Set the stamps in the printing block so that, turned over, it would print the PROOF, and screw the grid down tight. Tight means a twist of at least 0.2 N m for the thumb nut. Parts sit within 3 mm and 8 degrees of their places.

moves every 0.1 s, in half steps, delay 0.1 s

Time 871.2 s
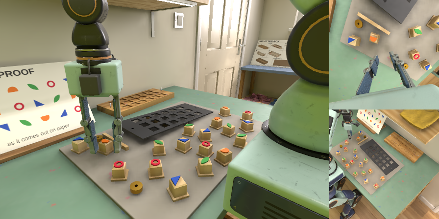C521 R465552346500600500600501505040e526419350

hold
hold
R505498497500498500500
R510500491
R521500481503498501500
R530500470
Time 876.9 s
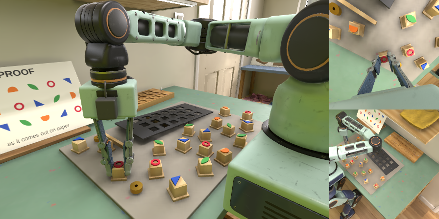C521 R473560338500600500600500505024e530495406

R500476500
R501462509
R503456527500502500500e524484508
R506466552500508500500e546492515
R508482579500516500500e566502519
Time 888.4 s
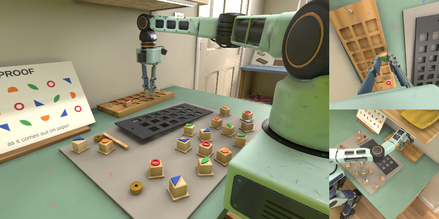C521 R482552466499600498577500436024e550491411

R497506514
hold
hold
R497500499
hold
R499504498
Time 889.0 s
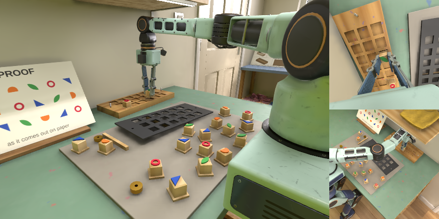C521 R482553468499600500577501436024e549491411

R499508498
R500512500
R500514500
R500514500
R500512500
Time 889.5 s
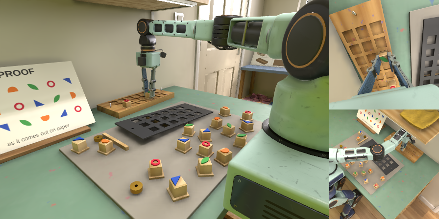C521 R481556468499600500577501436024e549492411

R500508500
R500504500
hold
hold
R500502500500500500510
R500502500500500500508
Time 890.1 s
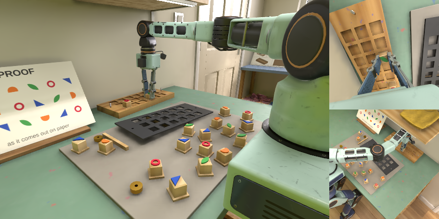C521 R481557468499600500577501437027e549493411

hold
hold
R500492500
R500476500
R500464500
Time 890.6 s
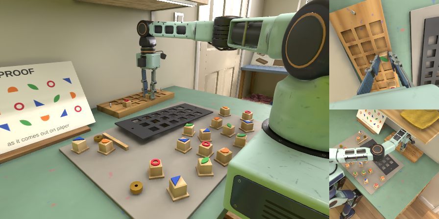C521 R481555468498600500577501436032e549491411

R500460500
R506468498e500488500
R513480494e516498502
R532490483500504500508
R556496469500510500500
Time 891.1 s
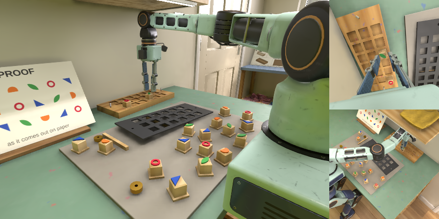C521 R485548466499600500577501436035e554488411

R576500459500514500500e602500501
R587502454497516499500e611506493
R590502451497516499500e606504486
R593500449497516499500e606502479
R592500450497518499500e602504472
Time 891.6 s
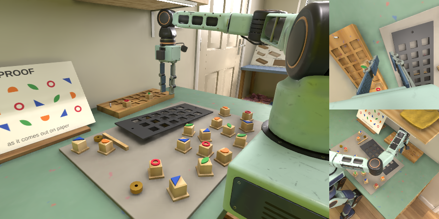C521 R508548454499600502567502426041e584489408

R592500450497518499500e594500468
R592500450497518499500e592504462
R593500449497518499500e591504456
R593500449496518501500e589504450
R591502449496516501500e581500445
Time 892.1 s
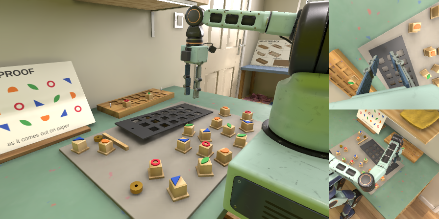C521 R533548440498600502553502415041e610489396

R590502451497516499500e576502441
R590504451499516498500e573506436
R582510454497514499500e564508438
R566516463497510499500e551510446
R546518476e533510463
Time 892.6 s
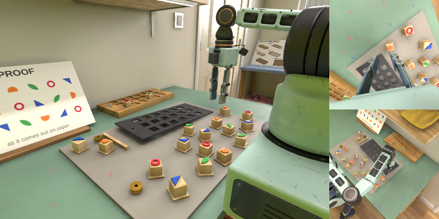C521 R555550428498600502542502409041e629491379

R529518485e515514483
R511512495e504508495
hold
R502500499499500498500
R500498500
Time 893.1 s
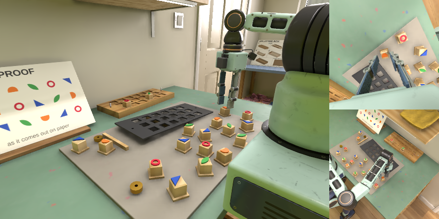C521 R559552426499600501541501409041e632493376

hold
R500508500
R501520497500502500500
R501530497
R500532500
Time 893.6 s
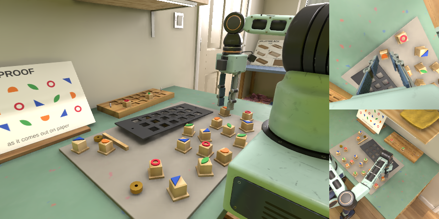C521 R559556426499600500541501409041e632494376

R500526500e502518499
hold
R500504500500500500473
hold
hold
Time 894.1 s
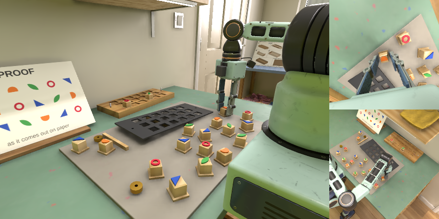C521 R559560426499600500541501409033e632497376

hold
hold
hold
R500490500
R500474500
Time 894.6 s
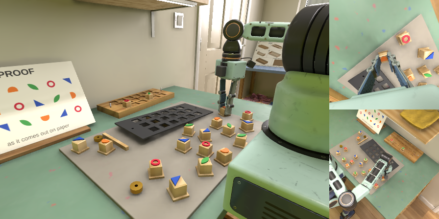C521 R559559426499600501541501409024e632496376

R490464499500502500500
R475460502500504500500e483478518
R450464507500512500500e469480536
R422478509500526500500e449486556
R405492513499534498500
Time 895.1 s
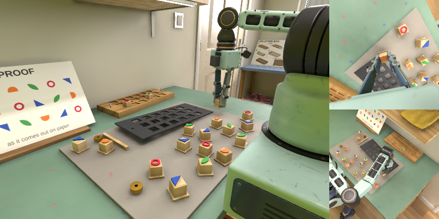C521 R548550427499600501530501405024e625491384

R400500517500538500500
R398500520501540502500e424492559
R397498523501540502500e417496556
R399500529501540502500e415496550
R401500535501540502500e414494544
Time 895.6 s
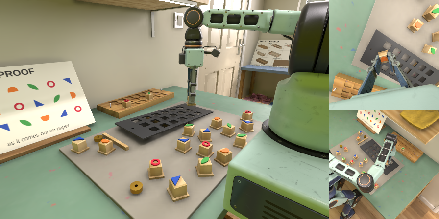C521 R520550433500600500493500400024e602487401

R403500539501538502500e412496538
R402500544501540502500e403494534
R407500548503540501500e403496527
R409500551503540501500e401498521
R413502554503538501500e405500513
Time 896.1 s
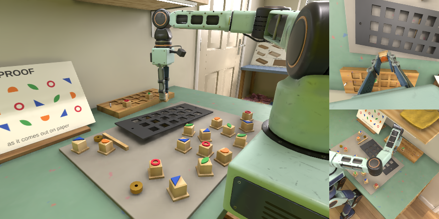C521 R494550445500600499457499410024e574486410

R414502558504538502500e396500510
R426508555504532502500e404504504
R439512549503520501500e420510496
R457512536503510501500e443514495
R477512520e469508497
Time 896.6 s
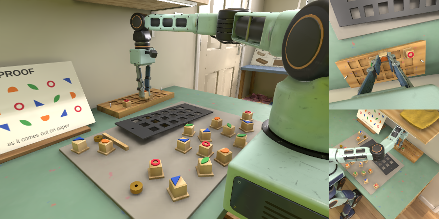C521 R475552458500600499436499423024e549488411

R494508509
R499502503501500502500
R501500502
hold
hold
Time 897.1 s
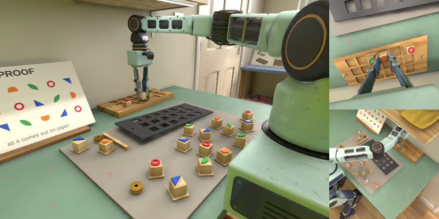C521 R474553459499600500436499423024e548488410

R502506499
R503512501
R501514502
R500514500
R499512498
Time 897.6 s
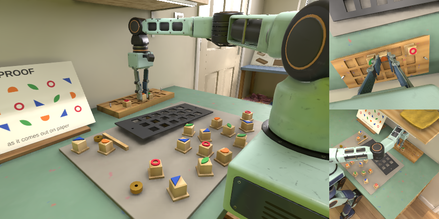C521 R474556459499600500436499423024e548490411

R500510500
hold
R500502500
hold
hold
R500500500500500500510
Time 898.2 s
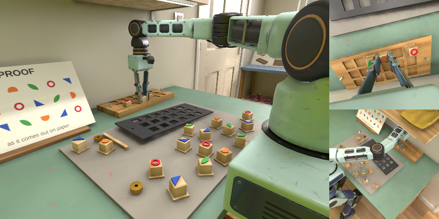C521 R474557459499600500436499423024e549490411

R500500500500500500508
hold
hold
R500494500
R500482500
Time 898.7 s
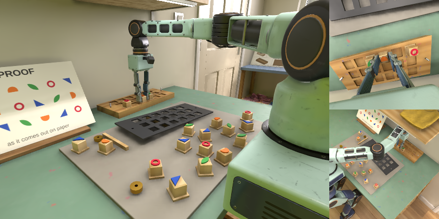C521 R474557459499600500436499423032e549490411

R500470500
R500466500
R505474497
R513484491500498500500e518496502
R532492479500494500508e547500505
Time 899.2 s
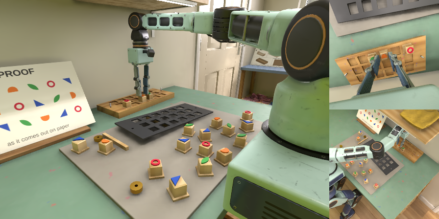C521 R476550458499600500437499423033e550486410

R554498461501486502500e581498506
R574500448501478502500e607498501
R583498441499472503500e620502492
R587500439499472503500e615502485
R590500437499472503500e612502477
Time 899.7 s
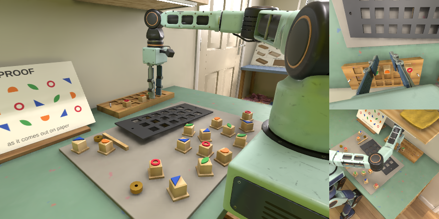C521 R495550445496600502453501412041e578486409

R588500438499470503500e605502470
R588500438499470503500e605510463
R588500438498470504500e599510457
R588500438497470502500e599512450
R587500439497470502500e593514445
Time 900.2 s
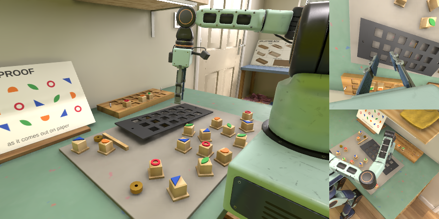C521 R519549428492600503480501402041e607488398

R587502439498470501500e587514439
R588500438498470501500e588520431
R588500438497472502500e584524424
R588500438497470502500e575518418
R588502438498470501500e569522413
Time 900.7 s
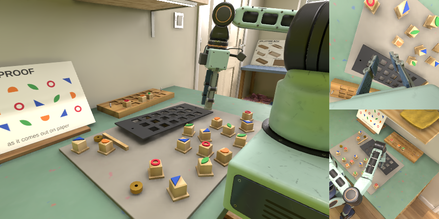C521 R542550411489599501507501400041e631493377

R588502438499470498500e566524408
R585502440497472499500e556522407
R577508446497478499500e545524409
R565510456499486498500e532522423
R546512469498492497500e522514444
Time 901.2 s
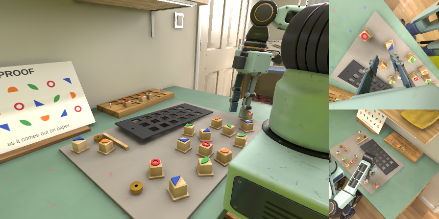C521 R564551396489599499528502404041e645500352

R525510483
R510506493
R503502498
hold
hold
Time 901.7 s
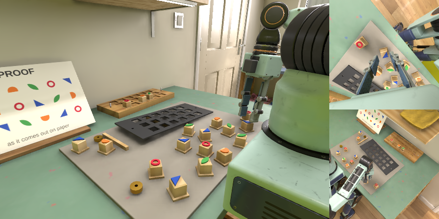C521 R567552393490599498530501404041e646501347

hold
R500514500
R501530497
R501534497
R500530500
R500518500
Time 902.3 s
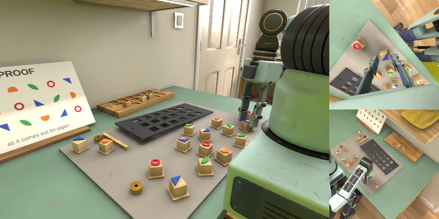C521 R568558393490599497530500404041e646504346

R500508500
hold
hold
R500498500500500500473
Re500508500
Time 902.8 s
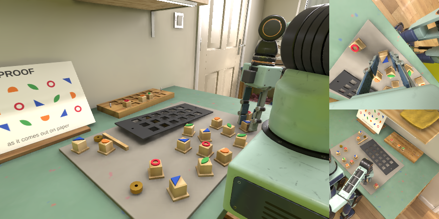C521 R568560393490599498530501404041e646504346

R500500500
hold
hold
hold
R500498500
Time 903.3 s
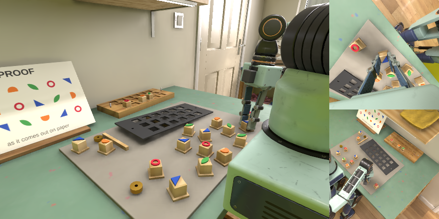C521 R568560393490599498530501404024e646505346

R500484500
R497468502
R485460510500502500500
R468460521498506501500
R444472538498512501500e472474577
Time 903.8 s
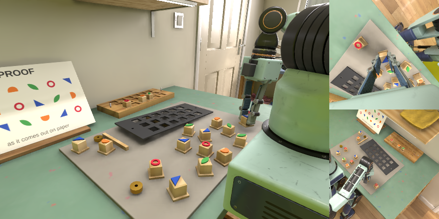C521 R565553395490600498528501404024e645499352

R423486550501516502500e456480595
R413496556501520502500e444482600
R413500556501524502500e442484592
R412500559503524501500e434484588
R409500561503524501500e426482584
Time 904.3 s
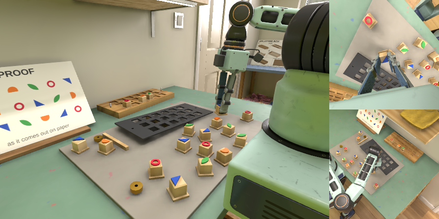C521 R544550409490599498511500401024e629493379

R408500560501524502500e423484576
R410500560501524502500e423490569
R410500560501524502500e422492563
R409502561503524501500e415490557
R410502560503522501500e417492549
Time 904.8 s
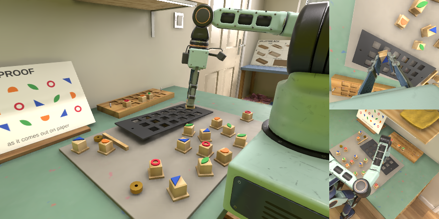C521 R519549425490599500489499401024e607490398

R409500559504524502500e415494543
R410500556504524502500e412496538
R407502555503522501500e404492533
R405502552501524502500e401496528
R405500549501524502500e399500522
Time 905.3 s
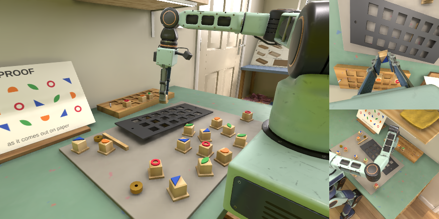C521 R494550440490599502468499405024e580488409

R403500546503524501500e395498516
R401500543504524502500e393498509
R399502537504522502500e390498502
R399502532503522501500e388498491
R398504528503524501500e381502484
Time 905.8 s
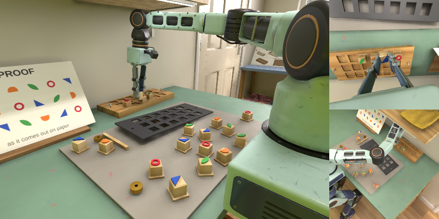C521 R466549451490599504448498414024e549487410

R400506524503522501500e383506473
R414512519504516502500e394510472
R431514513504508502500
R460514508503504501500
R483510507
